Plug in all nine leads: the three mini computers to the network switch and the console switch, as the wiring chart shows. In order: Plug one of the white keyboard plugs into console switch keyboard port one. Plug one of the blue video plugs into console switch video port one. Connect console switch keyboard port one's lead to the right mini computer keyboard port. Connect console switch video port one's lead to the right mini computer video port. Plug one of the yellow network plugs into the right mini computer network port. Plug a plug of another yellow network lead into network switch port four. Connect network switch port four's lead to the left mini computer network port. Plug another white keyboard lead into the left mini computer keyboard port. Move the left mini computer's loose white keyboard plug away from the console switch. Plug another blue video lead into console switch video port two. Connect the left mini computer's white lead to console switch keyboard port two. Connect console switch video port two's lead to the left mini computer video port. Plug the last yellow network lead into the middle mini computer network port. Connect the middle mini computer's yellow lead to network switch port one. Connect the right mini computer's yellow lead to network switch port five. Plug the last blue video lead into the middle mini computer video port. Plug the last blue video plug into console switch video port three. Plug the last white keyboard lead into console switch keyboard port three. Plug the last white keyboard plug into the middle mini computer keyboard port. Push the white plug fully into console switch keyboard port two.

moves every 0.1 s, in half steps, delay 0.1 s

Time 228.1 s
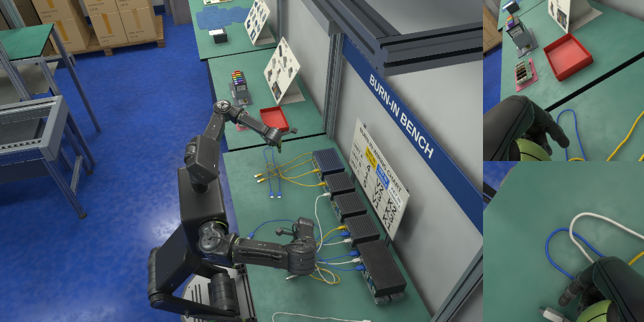C544 R519861448491569428471568568016t515525624i515569625m507544574r490540566l479539560e520773405 L519830602517598503517500401011t515472625i515434625m506457574r490460566l479461560e452774617

R512484488570480508500
R512488486568480510500
R512488488562482512500
R508492490546486510500
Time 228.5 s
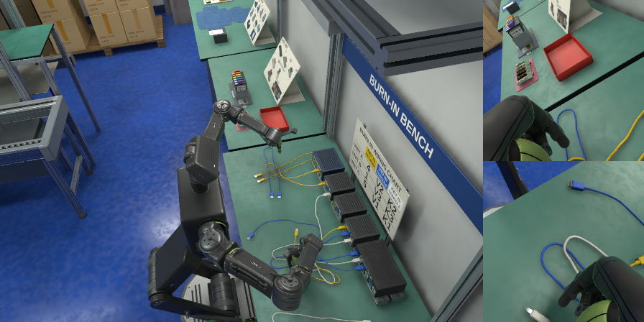C544 R522859447494597476454519587016t515526624i515568625m507544574r490540566l479539560e504782378 L519829602517598503517500401011t515472625i515434625m506457574r490460566l479461560e452774617

R506496494530490506500
R502498498514494504500
R500498500504498500500
R498498500500500500500
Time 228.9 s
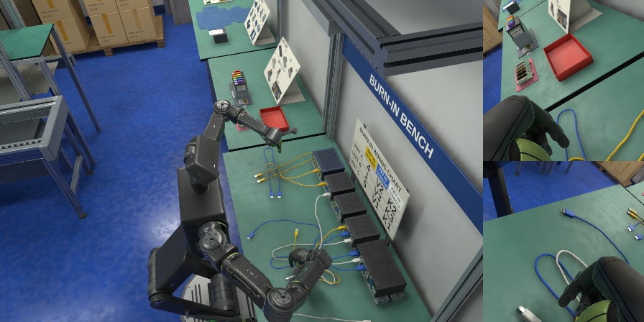C544 R523858447491599495448500586016t515526624i515568625m507544574r490540566l479539560e501785375 L519830602517598503517500401011t515472625i515434625m506457574r490460566l479461560e452774617

hold
hold
R496502498496504506500t500503500i500497500
R496506498490508516500i500498500r500500499l500500499
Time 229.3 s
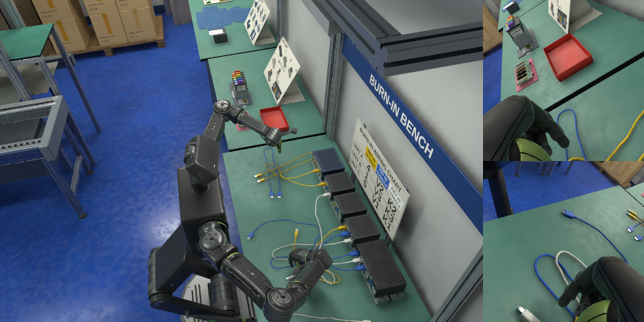C544 R523858447491599495449500586016t515526624i515568625m507544574r490540566l479539560e501785375 L519830602517598503517500401011t515472625i515434625m506457574r490460566l479461560e452774617

R496514496484512530500i500497500
R496520494478518540500t500503499i500497499
R496524494476520548500t500501500i500499500
R496524494480520548500t500503499i500497499
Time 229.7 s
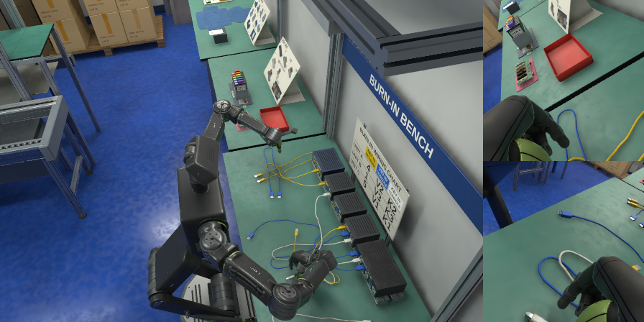C544 R522862446465592484459500591010t515529624i516565625m507544574r490540566l479539559e509788383 L519830602517598503517500401011t515472625i515434625m506457574r490460566l479461560e452774617

R496522494488514530500t501508498i501492498m500500497r500501498l500501498
R496518496t500499501i500500501m500500501r500500501l500500501
R496516498t500501500i500500501m500500501r499500500l500500501
R496516498t499495502i499505502r500500501
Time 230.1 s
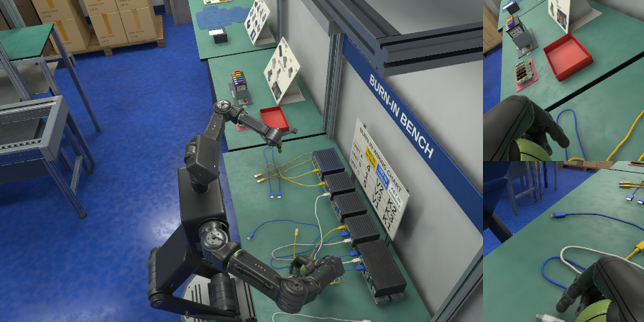C544 R521866445447583481466500594003t516534623i516560624m507544572r490540565l479539558e511791386 L519830602517598503517500401011t515472625i515434625m506457574r490460566l479461560e452774617

R498512498
R500508500i499502500
Rt500499500
hold
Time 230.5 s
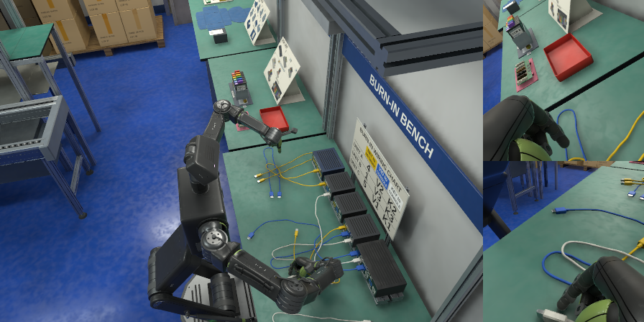C544 R521869445447583481466500594010t516529625i515565625m507544574r490540566l479539559e512793387 L519830602517598503517500401011t515472625i515434625m506457574r490460566l479461560e452774617

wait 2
Rt499505500i501496500
Ri500496500
Rt499506500i500495500
Rt499506499i500496500
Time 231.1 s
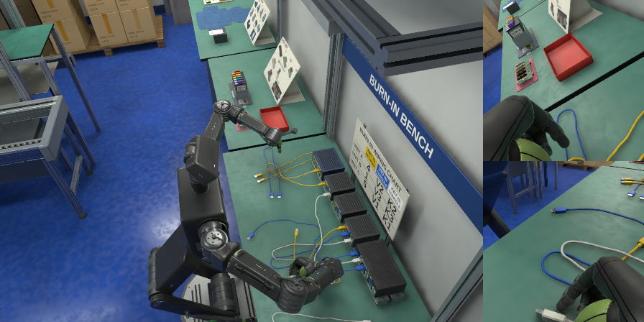C544 R521869445447583481466500594006t516531625i515561625m507544574r490540566l479539559e512793387 L519830602517598503517500401011t515472625i515434625m506457574r490460566l479461560e452774617

Rt499506499i501495500
Rt499506499i501495500
R498498500i501495500
Rt499501499i500498499
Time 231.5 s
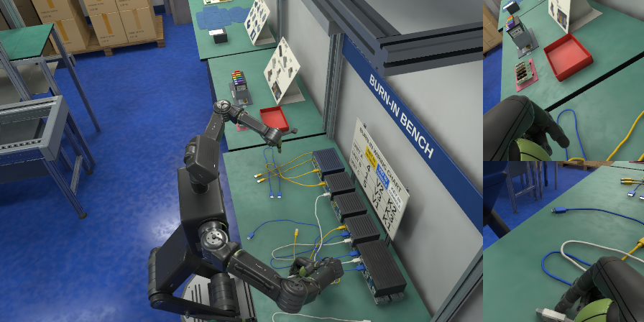C544 R521869445447583481466500594000t516535625i516557626m507544574r490540566l479539559e512793387 L519830602517598503517500401011t515472625i515434625m506457574r490460566l479461560e452774617

Rt500506498i501493497m500500499r500500499l500500499
Rt500508497i501493497m500500497r500500497l501500497
Rt500506498i501495498
Rm500500497r500500497
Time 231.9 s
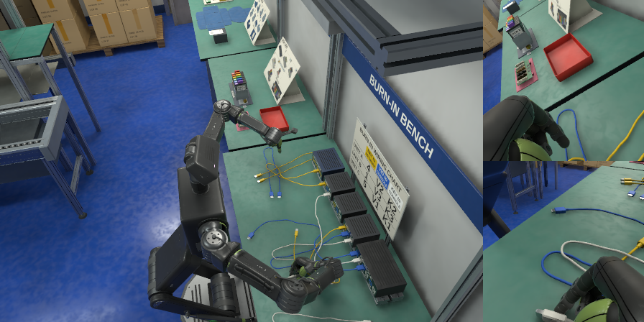C544 R521869445447583481466500594000t516536624i516556625m507544572r490540564l479539558e512793387 L519830602517598503517500401011t515472625i515434625m506457574r490460566l479461560e452774617

Rm500500497r500500497l500500498
Rm500500497l500500498
hold
Rm500500497r499501498l500501498
hold
R498492498
